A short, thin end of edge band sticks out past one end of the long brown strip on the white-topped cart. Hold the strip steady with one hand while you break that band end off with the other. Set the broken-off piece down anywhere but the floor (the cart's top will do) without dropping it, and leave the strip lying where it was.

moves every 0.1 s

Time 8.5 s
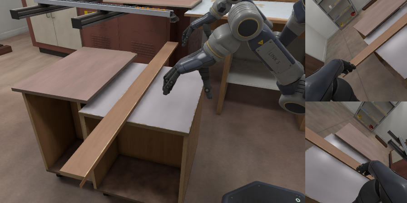C531 R544583502500600500407500536096t515488623i521606624m504606625r487607622l472604602e625583501 L522585404500600500593500464096t515512623i521394624m504394625r487393622l472396602e600586400

R501499499 L501500499
R501501499 L501502499
R500507499e500508500 L500507499e499508500
R500515499e499516501 L500515499e499515502
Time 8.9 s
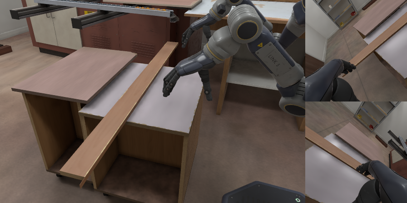C531 R544585502500600500407500536096t515488623i521606624m504606625r487607622l472604602e626584501 L522588404500600500593500464096t515512623i521394624m504394625r487393622l472396602e601587399

R500521499e500522500 L500522499e500521500
R501525499e502524497 L501526499e502524495
R501525499e502524497 L501525499e502524495
R501520498e500521499 L501521498e500521499
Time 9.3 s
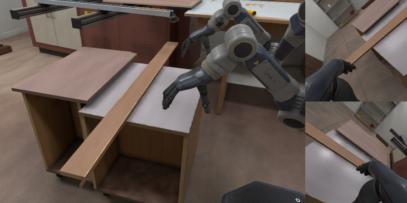C531 R544596502500600500407500536096t515488623i521606624m504606625r487607622l472604602e626595500 L522598404500600500593500464096t515512623i521394624m504394625r487393622l472396602e601597398

R500518498e499519501 L500518499e499519502
R500519499e500520500 L500519499e499519501
R500520499e500520500 L501520499e500520500
R501519499e500520500 L501520499e500520500
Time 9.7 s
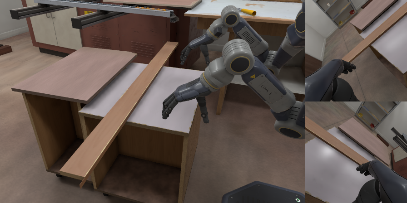C531 R544605502500600500407500536096t515488623i521606624m504606625r487607622l472604602e626603500 L522607404500600500593500464096t515512623i521394624m504394625r487393622l472396602e601606398

R501518499e499520501 L500519499e499520501
R501515499e498518503 L500515499e497517505
R500508499e497511505 L501509499e496511507
hold
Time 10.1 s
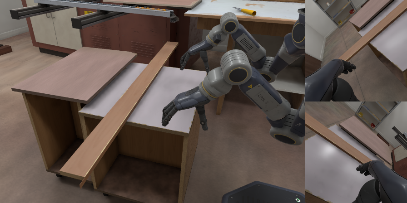C531 R544610502500600500407500536096t515488623i521606624m504606625r487607622l472604602e626610501 L522613404500600500593500464096t515512623i521394624m504394625r487393622l472396602e600613399

hold
hold
hold
L500500499
R495501499t500508501i500492501m500492500r500492500l500494503 L495501497t500492501i500508501m500508500r500508500l500506503
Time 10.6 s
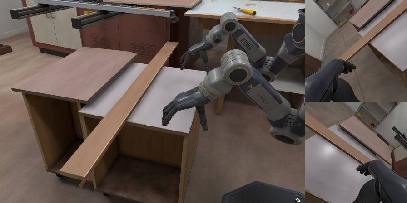C531 R544610502500600500407500536096t515488623i521606624m504606625r487607622l472604602e625610502 L522613404500600500593500464096t515512623i521394624m504394625r487393622l472396602e600613400

R486503498t500512501i500488501m500488500r500488500l500491505 L485502493t500489501i500512501m500512500r500512500l500509505
R473505497500499500500t500512501i500487501m500488500r500488500 L472504488500499500500t500488501i500513501m500512500r500512500
R461507496t500512500i500489500m500488500r500488500l501494503 L460506483t500488500i500511500m500512500r500512500l501506503
R454508496500499500500t500512500i500489500m500488500r500488500l501492503 L454507481501499500500t500488500i500512500m500512500r500512500l501508503
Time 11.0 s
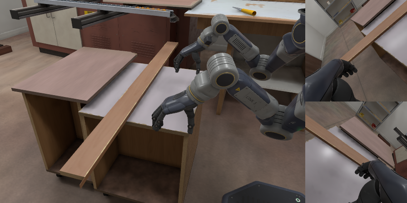C531 R533612501501600499406501535076t515501624i521591626m504593625r488593622l472595607e618608503 L511614399500600499594499465076t515499624i521409626m504407625r488407622l472405607e591611403

R452509495t500513500i500489500m500488500r500488500l501490502 L453507480501499501500t500487500i500511500m500512500r500512500l501510502
R452508495501499500500t500513500i500489500m500488500r500488500l500489501e468485503 L452506480500498501500t500487500i500511500m500512500r500512500l500511501e461488505
R453508496501499500500t500503500i500499500m500499500r500494500l500492500e468484501 L452506481t500499500i500500499m500501500r500506500l500508500e460486503
R453508496t501517498i500491499m500496499r500495500l500493500e467484497 L452507481500499501500t500489499i500506499m500503499r500505500l500507500e460487498
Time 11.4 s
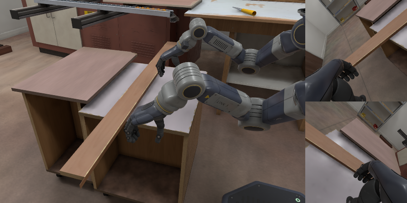C531 R512616500502600500406502533049t515515624i521579626m504579625r488579622l473583609e603602504 L490617391501600500594499467049t515485624i521421625m504421625r488421622l473417609e572606405

R452509495500499501500t500502500i500495500m500495500r500496500l500495500e467485494 L452507480500499501500t500499500i500504500m500504500r500503500l500503500e461488494
R452508496t500503500i500495500m500495500l500496500 L453507480t500497500m500505500r500504500l500504500e462487491
R453508496500499501500t500498500m500499500 L453506481500498501500t500499500m500504500e463486488
R453510496500499501500t500499500m500498500 L452507481t501487498i500506499m500502499r500501500e464486486
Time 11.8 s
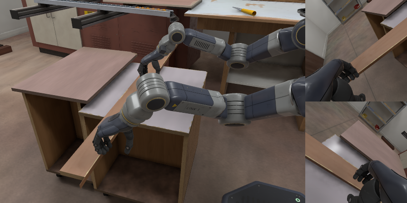C531 R491621498502600499405502532040t515520624i521574625m504576625r488575622l473577609e588594501 L468621383501600500595499468043t515482624i521425625m504424625r488425622l473422609e555599402

R454514496500499501500 L452509481t502471492i500514497m500506498e465486483
R459519496500499501500m500498500 L455512483500499501500t500495500i500503500m500502500e469488480
R466524497501499501500 L461517485t499510502i500495501m500500501e474490480
R476527498501499501500 L470521488500499502500
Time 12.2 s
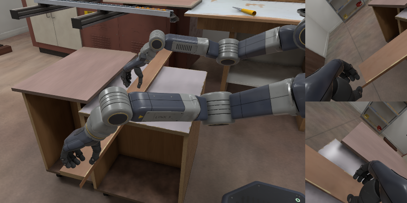C531 R473629497503600499405503530040t515520624i521574625m504574625r488575622l473577609e575587492 L449627376501600500595499470026t516470623i521431625m504427625r488425622l473423609e541594393

R487527499 L481523493
R496522500 L491521497500499501500
R500515501500500500500 L498516499
R501508500 L501509501
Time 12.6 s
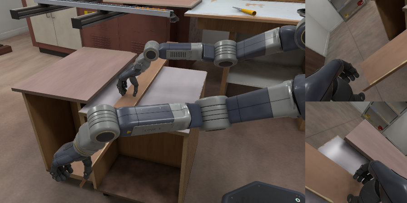C531 R469639497503600499405503530040t515520624i521574626m504574625r488575622l473577609e571587487 L443635374501600500596499471039t515480624i521426625m504426625r488425622l473423609e538595389

hold
L501500500
hold
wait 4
R502498500 L501498500
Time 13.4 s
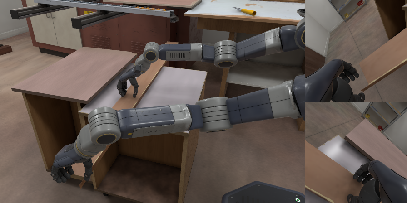C531 R469640497503600499405503530040t515520624i521574625m504574625r488575622l473577609e571587487 L443636374500600500596500471039t515480624i521426625m504426625r488425622l473423609e539595389

hold
hold
hold
R501501499
R501504499
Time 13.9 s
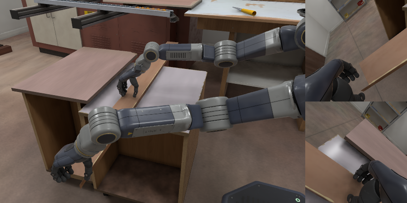C531 R469640497503600499405503530040t515520624i521574625m504574625r488575622l473577609e572587487 L443636374500600500596500471039t515480624i521426625m504426625r488425622l473423609e539595389

R502506499
R502505500
R502507500 L501500500
R502509500
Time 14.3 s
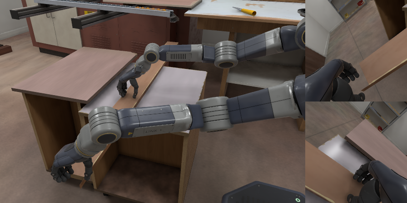C531 R469640497501600500404501530039t515520624i521573625m504574625r488575622l473577609e572588487 L443636374500600500596500471039t515480624i521426625m504426625r488425622l473423609e539595389

R503510499
hold
Ri501503501
Ri501504501m500501501
hold
